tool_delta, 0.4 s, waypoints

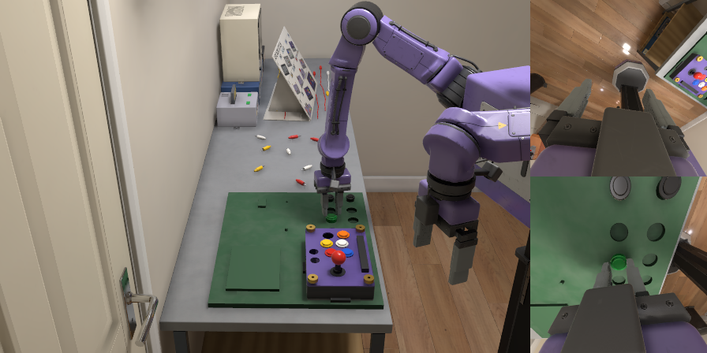R 168 932 1457, 1 100 0, 99 -1 14, 29. L 266 592 780, 0 100 0, -32 0 95, 94. Base. Camera 982, -1 49 87, 100 2 0

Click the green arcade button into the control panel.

R501501513500500500500 L500500500 B500500500
